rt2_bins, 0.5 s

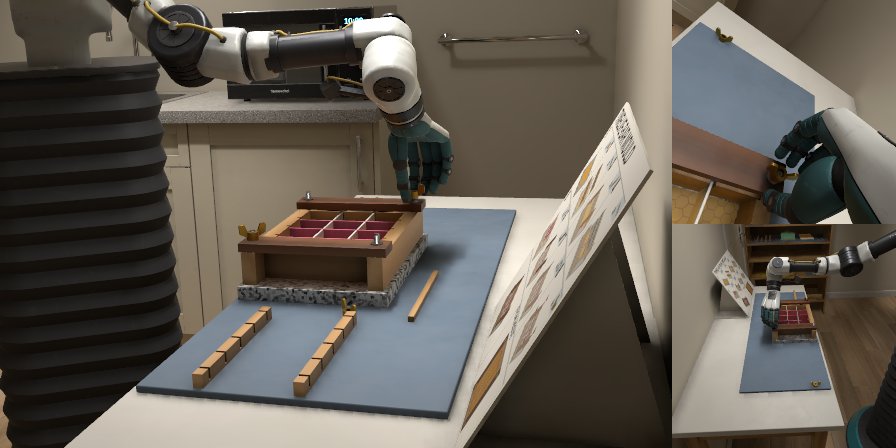R 487 -497 108, 3 5 -100, 65 76 6, 32, tips 15 23 125, 21 71 126, 4 70 125, -13 66 121, -28 72 109. Base. Camera 47 -1747 387, 24 94 -24, 97 -26 -4

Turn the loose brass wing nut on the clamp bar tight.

0 127 131 130 122 133 127 164 128 128 128 128 128 128 128 128 128 128 130 128 128 128 128 128 128 128
